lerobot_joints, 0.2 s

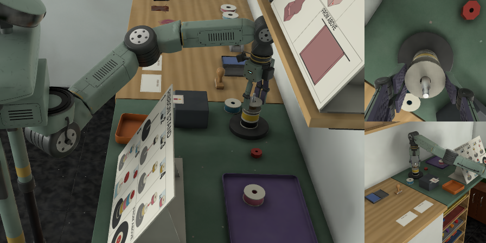R joints -41 115 95 57 66 99 -138, 843 122 112, 0 0 -100, -85 -53 0, 55. Torso joints 618. Base. Camera 339 -1027 910, 19 79 -59, 98 -19 5
{"j1.pos": -41.4, "j2.pos": 115.1, "j3.pos": 95.4, "j4.pos": 57.2, "j5.pos": 66.1, "j6.pos": 99.2, "j7.pos": -138.3, "grip.pos": 46, "t1.pos": 618.3, "forward.pos": 0.0, "left.pos": 0.0, "turn_left.pos": 0.0}

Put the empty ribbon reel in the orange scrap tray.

{"j1.pos": -38.7, "j2.pos": 117.5, "j3.pos": 95.0, "j4.pos": 50.9, "j5.pos": 65.5, "j6.pos": 103.4, "j7.pos": -135.6, "grip.pos": 45, "t1.pos": 618.4, "forward.pos": 0.1, "left.pos": 0.0, "turn_left.pos": 0.0}
